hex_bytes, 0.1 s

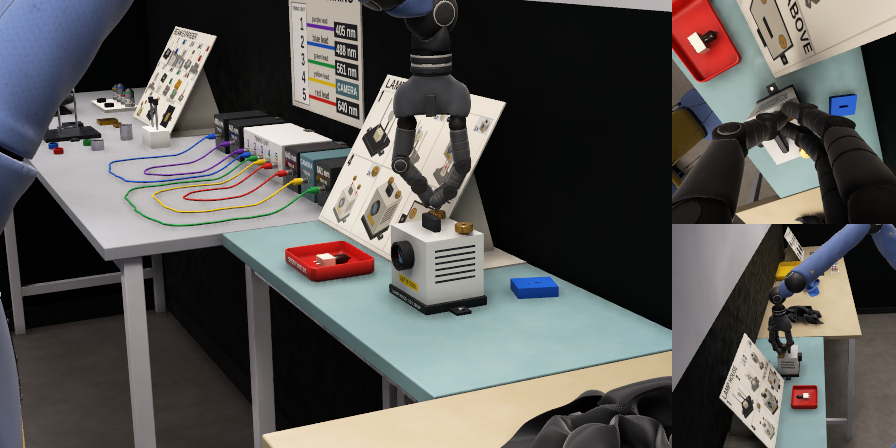R 133 377 1615, 1 100 0, 99 -1 -11, 0, tips 0 -7 176, 15 6 178, -15 6 178. Base. Camera 525, -1 25 97, 100 3 0

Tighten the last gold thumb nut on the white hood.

7FA7FD8278028066DCFFF800800800800800800800800800800800800
